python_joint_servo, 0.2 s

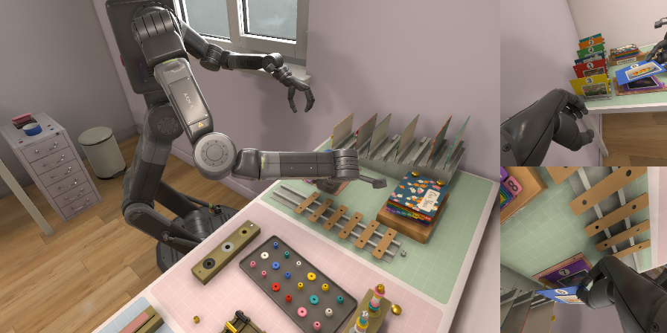R joints 9 47 -3 70 89 -80 115, 430 -399 74, 54 81 -24, -37 -2 -93, 0, tips 15 38 124, 17 50 125, 6 45 63, -10 42 56, -22 42 51. L joints 41 21 -58 86 52 -44 16, 491 -41 116, -6 -37 -93, -80 58 -18, 31, tips 15 -24 124, 21 -70 125, 4 -69 125, -12 -70 122, -28 -72 109. Torso joints 394. Base. Camera 1 -998 644, 21 77 -60, 95 -31 -7
right.servo_j([0.152, 0.822, -0.055, 1.214, 1.561, -1.405, 2.001])
right.gripper.move(0.000)
right.move_thumb(0.015, 0.038, 0.124)
right.move_index(0.017, 0.050, 0.125)
right.move_middle(0.006, 0.045, 0.063)
right.move_ring(-0.010, 0.042, 0.056)
right.move_little(-0.022, 0.042, 0.051)
left.servo_j([0.716, 0.371, -1.009, 1.502, 0.909, -0.762, 0.278])
left.gripper.move(0.031)
left.move_thumb(0.015, -0.024, 0.124)
left.move_index(0.021, -0.070, 0.125)
left.move_middle(0.004, -0.069, 0.125)
left.move_ring(-0.012, -0.070, 0.122)
left.move_little(-0.028, -0.072, 0.109)
torso.move(0.394)
base.move(0.000, 0.000, 0.000)

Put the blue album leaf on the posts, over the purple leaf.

right.servo_j([0.160, 0.809, -0.063, 1.188, 1.553, -1.398, 1.982])
right.move_thumb(0.016, 0.049, 0.121)
right.move_index(0.019, 0.040, 0.121)
right.move_ring(-0.011, 0.042, 0.056)
right.move_little(-0.021, 0.042, 0.051)
left.move_middle(0.004, -0.070, 0.125)
